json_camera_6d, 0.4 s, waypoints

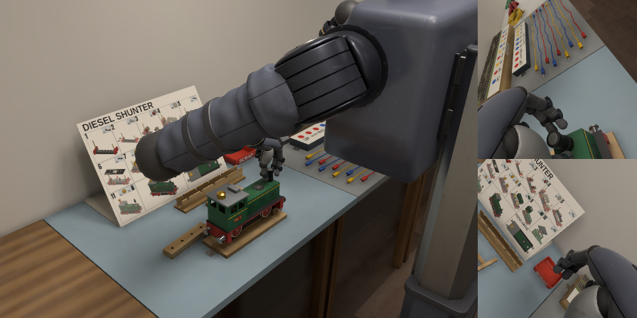R 182 -215 1318, 0 88 48, -93 -18 32, 78, tips 15 0 124, 24 93 126, 7 93 126, -10 40 66, -21 39 59. L 84 41 1259, 1 87 49, -58 40 -71, 26, tips 15 -26 125, 24 -67 125, 6 -68 126, -10 -41 63, -21 -39 58. Base. Camera 774, 0 -88 -48
{"right": {"position": [0.182, -0.215, 1.318], "rotation": [-0.368, 0.442, -0.818, -0.930, -0.177, 0.323], "gripper": 0.078, "thumb": [0.015, 0.000, 0.124], "index": [0.024, 0.093, 0.126], "middle": [0.007, 0.093, 0.126], "ring": [-0.010, 0.040, 0.066], "little": [-0.021, 0.039, 0.059]}, "left": {"position": [0.084, 0.041, 1.259], "rotation": [0.815, 0.278, -0.509, -0.579, 0.404, -0.708], "gripper": 0.026, "thumb": [0.015, -0.026, 0.125], "index": [0.024, -0.067, 0.125], "middle": [0.006, -0.068, 0.126], "ring": [-0.010, -0.041, 0.063], "little": [-0.021, -0.039, 0.058]}, "base": [0.000, 0.000, 0.000]}

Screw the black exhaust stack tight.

{"right": {"position": [0.182, -0.215, 1.318], "rotation": [-0.368, 0.442, -0.818, -0.930, -0.177, 0.323], "gripper": 0.078, "thumb": [0.015, 0.000, 0.124], "index": [0.024, 0.093, 0.126], "middle": [0.007, 0.093, 0.126], "ring": [-0.010, 0.040, 0.065], "little": [-0.021, 0.039, 0.059]}, "left": {"position": [0.081, 0.040, 1.258], "rotation": [0.999, 0.024, -0.049, -0.054, 0.493, -0.868], "gripper": 0.026, "thumb": [0.015, -0.026, 0.125], "index": [0.024, -0.067, 0.125], "middle": [0.006, -0.068, 0.125], "ring": [-0.010, -0.040, 0.065], "little": [-0.022, -0.039, 0.059]}, "base": [0.000, 0.000, 0.000]}
